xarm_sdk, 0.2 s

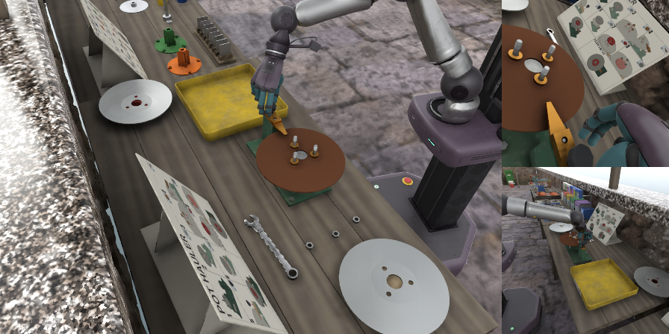R 645 -44 929, -1 0 -100, 60 80 0, 46, tips 15 16 124, 23 78 125, 6 77 125, -10 41 64, -22 39 58. Base. Camera 916 858 1674, -16 -66 -73, -98 22 1
arm.set_servo_cartesian([645.5, -43.6, 929.2, -179.8, -0.2, 143.3])
arm.set_gripper_position(409)
arm.move_thumb(14.8, 16.2, 124.5)
arm.move_index(23.4, 77.6, 124.9)
arm.move_middle(5.8, 77.1, 124.8)
arm.move_ring(-9.8, 41.1, 64.4)
arm.move_little(-21.8, 39.1, 58.1)
base.move(0.0, 0.0, 0.0)

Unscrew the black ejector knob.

arm.set_servo_cartesian([649.4, -42.6, 949.4, -180.3, 0.1, 139.8])
arm.set_gripper_position(408)
arm.move_thumb(14.7, 16.5, 124.5)
arm.move_index(23.3, 77.4, 124.9)
arm.move_middle(5.9, 77.0, 124.8)
arm.move_ring(-9.8, 40.8, 65.1)
arm.move_little(-21.6, 39.4, 59.5)
base.move(0.0, -0.2, 0.0)
